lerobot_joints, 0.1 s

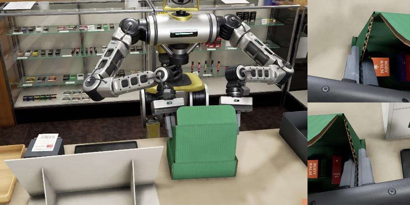R joints 48 34 -55 116 31 -91 54, 498 -124 159, 59 5 -81, 10 -99 2, 2. L joints 56 35 -63 111 37 -82 50, 515 100 160, 57 -13 -81, -24 -97 -2, 2. Torso joints 445. Base. Camera 1477 -344 818, -87 14 -47, 15 99 0
{"right_j1.pos": 48.3, "right_j2.pos": 34.3, "right_j3.pos": -55.3, "right_j4.pos": 115.9, "right_j5.pos": 30.6, "right_j6.pos": -90.8, "right_j7.pos": 53.7, "right_grip.pos": 2, "left_j1.pos": 56.0, "left_j2.pos": 34.7, "left_j3.pos": -62.9, "left_j4.pos": 110.8, "left_j5.pos": 37.4, "left_j6.pos": -82.2, "left_j7.pos": 50.1, "left_grip.pos": 2, "t1.pos": 445.0, "forward.pos": 0.0, "left.pos": 0.0, "turn_left.pos": 0.0}

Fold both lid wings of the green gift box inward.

{"right_j1.pos": 47.4, "right_j2.pos": 30.3, "right_j3.pos": -56.7, "right_j4.pos": 115.9, "right_j5.pos": 23.3, "right_j6.pos": -96.3, "right_j7.pos": 62.7, "right_grip.pos": 0, "left_j1.pos": 54.6, "left_j2.pos": 31.3, "left_j3.pos": -63.5, "left_j4.pos": 111.7, "left_j5.pos": 30.2, "left_j6.pos": -87.5, "left_j7.pos": 60.3, "left_grip.pos": 0, "t1.pos": 445.0, "forward.pos": -0.1, "left.pos": 0.0, "turn_left.pos": 0.0}
